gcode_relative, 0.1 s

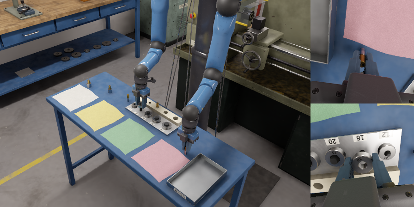R 429 -74 60, 0 0 -100, 0 -100 0, 39. L 523 325 40, 0 0 -100, 1 -100 0, 13. Base. Camera 1488 921 1141, -62 -52 -59, -66 75 3

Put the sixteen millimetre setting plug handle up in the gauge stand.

T1 G91 G1 X0.4 Y0.2 Z-4.2 A0.0 B0.0 C0.0 S29.2
T2 G91 G1 X0.0 Y0.0 Z0.0 A0.0 B0.0 C0.0 S0.0
